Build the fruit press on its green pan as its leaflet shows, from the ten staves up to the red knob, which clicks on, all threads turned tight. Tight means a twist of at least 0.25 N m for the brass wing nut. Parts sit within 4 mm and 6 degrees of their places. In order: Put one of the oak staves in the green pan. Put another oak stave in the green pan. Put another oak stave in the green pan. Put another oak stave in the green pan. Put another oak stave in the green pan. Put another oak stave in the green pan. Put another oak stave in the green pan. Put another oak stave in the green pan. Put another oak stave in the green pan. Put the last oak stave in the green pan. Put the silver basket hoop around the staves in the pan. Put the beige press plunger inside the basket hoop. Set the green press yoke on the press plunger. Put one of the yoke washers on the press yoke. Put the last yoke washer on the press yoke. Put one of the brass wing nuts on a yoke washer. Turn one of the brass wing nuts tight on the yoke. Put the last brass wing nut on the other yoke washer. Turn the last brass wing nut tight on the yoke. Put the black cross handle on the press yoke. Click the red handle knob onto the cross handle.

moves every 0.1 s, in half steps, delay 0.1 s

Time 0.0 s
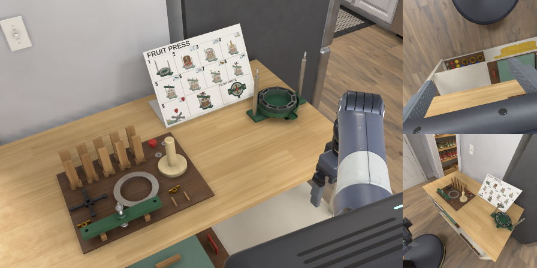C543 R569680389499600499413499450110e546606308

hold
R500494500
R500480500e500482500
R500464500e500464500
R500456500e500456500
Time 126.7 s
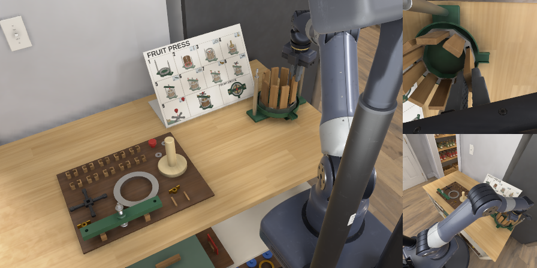C543 R580720550500600500572501430009e580624473

R496518502
R498514499
R501518498
R500522500
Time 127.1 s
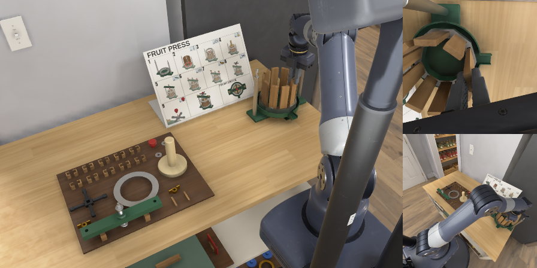C543 R579724551500600500572500430009e580626474

R500522500
R500522497
R500514497
hold
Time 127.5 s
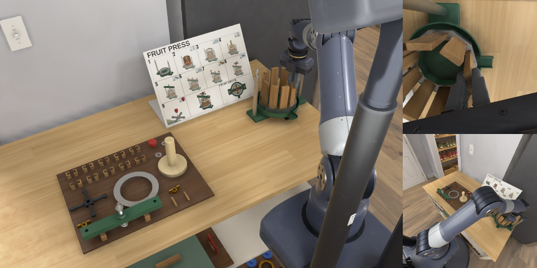C543 R579729551500600500572499430009e580628476

hold
R501500498500500500529
hold
hold
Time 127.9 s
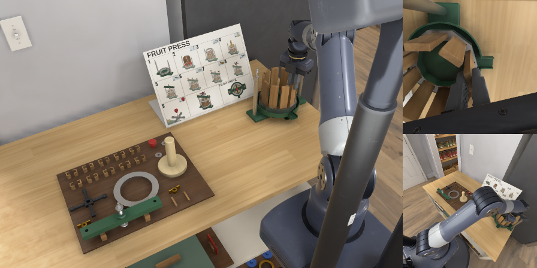C543 R579729551500600499572499430014e580628476

hold
hold
hold
R500484497
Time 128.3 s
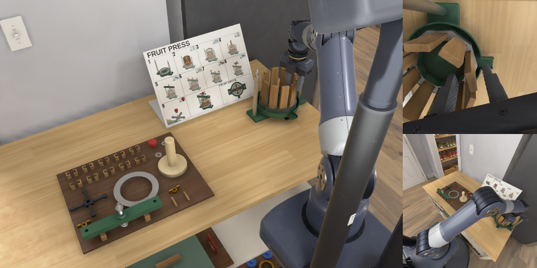C543 R579730551500600500572499430038e580628477

R500462497
R492454491502498501500
R478468480502494501500
R455482463502486501500
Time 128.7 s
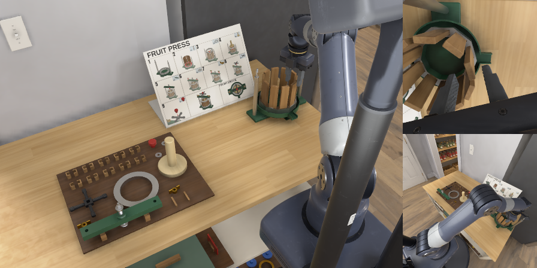C543 R578722550500600500572500431038e580625474

R432492444502480501500
R413500430502476501500
R408506426500474500500
R405512426500474500500
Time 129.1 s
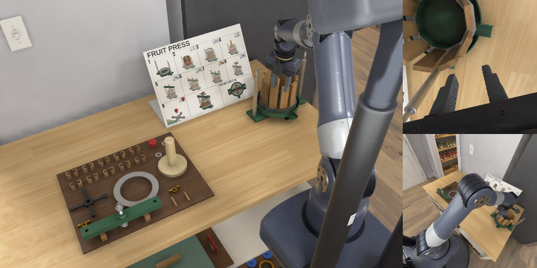C543 R562722537499600501582501443038e573618466

R407516427500476500500
R405522426499474502500
R407524427499474502500
R407528427500476500500
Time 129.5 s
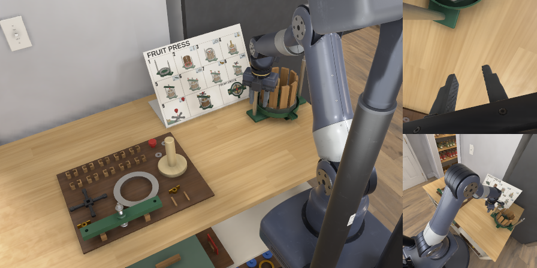C543 R541726521499600501592501461038e564613458

R406528429500476500500
R407528427498474499500
R409528429497474500500
R409528429499476502500
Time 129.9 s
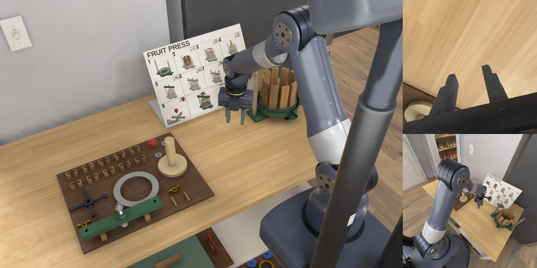C543 R520732505501600501598499479038e553613453

R409528429500476500500
R409524432502474501500
R406526429500474503500
R406526432499476502500
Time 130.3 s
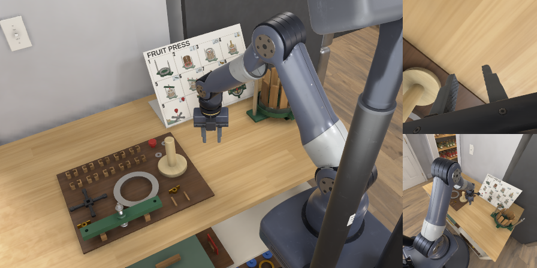C543 R499738489501600501600500499038e541616448

R404526435499478502500
R401526438499478502500
R401526441499478502500
R402526444499480502500
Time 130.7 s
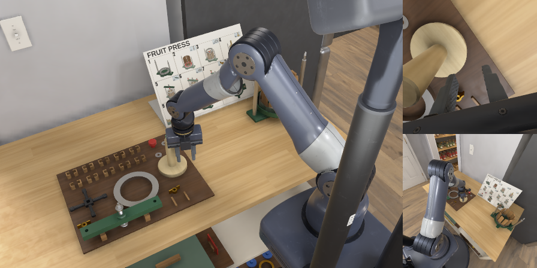C543 R477745475500600500599500516038e527622443

R402524447499482502500
R415520456500484500500
R436516468500488500500
R461510482
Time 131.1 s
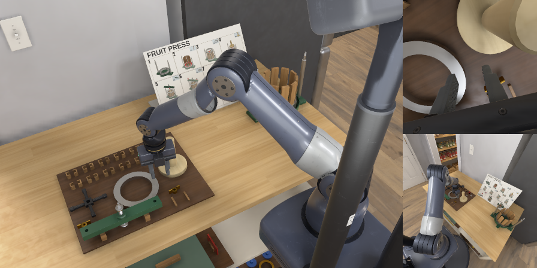C543 R457750464501600500596499529038e514632438

R485502493500498503500
R500498497
hold
hold
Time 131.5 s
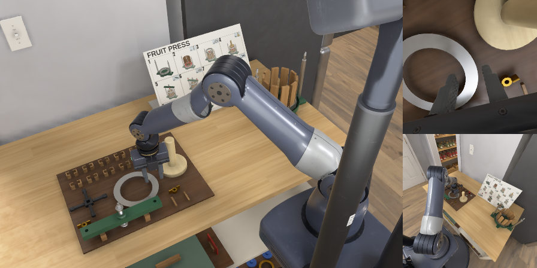C543 R453751463500600500595500531038e511635436

hold
hold
R503498502
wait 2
R503498500
hold
R503502500
R501520498
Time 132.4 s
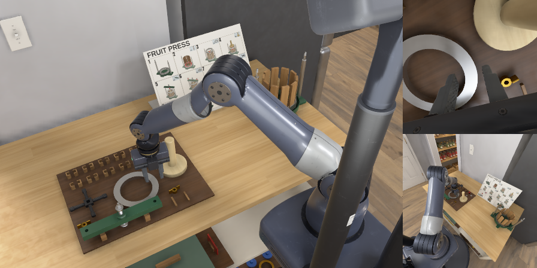C543 R453751463500600500595500531038e512635437

R502538497
R501540498
R503532500
R503518500
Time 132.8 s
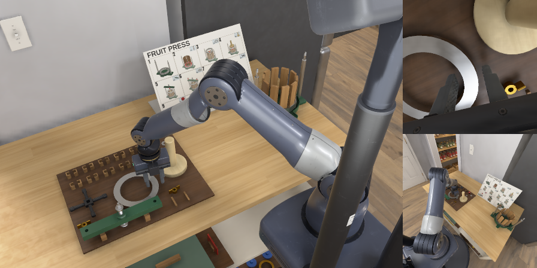C543 R453758463500600500595500531038e509639437

hold
hold
R501498498500500500472
hold
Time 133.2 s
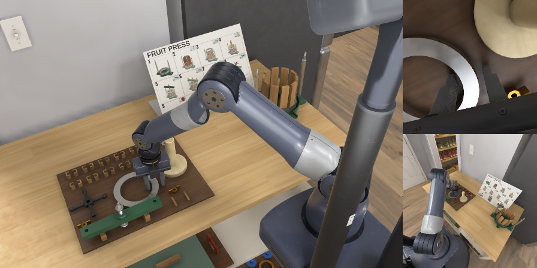C543 R454761463500600500595500531038e508641438

hold
hold
hold
hold
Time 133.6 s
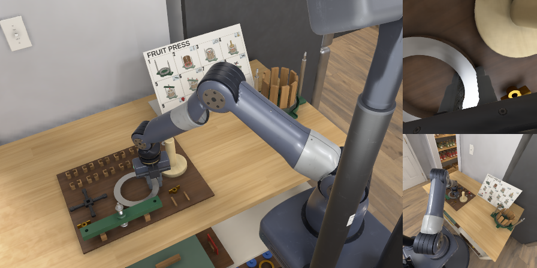C543 R453761463500600500595500531021e508641438

R503496500
R503486500
R503472500
R504452501
R508434503499502502500
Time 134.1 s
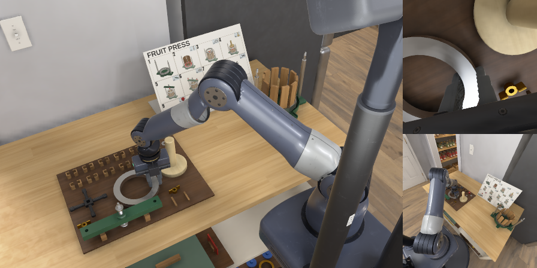C543 R454757463500600500595499531021e509639437

R517408508499504504500
R529390515499506507500
R549388525499512507500
R565400538499516507500
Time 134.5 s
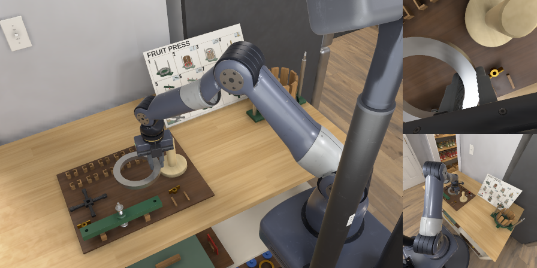C543 R458736465497600500596503527021e519626436

R577416547499520507500
R588430556499526504500
R596444562500528503500
R601456566500530500500
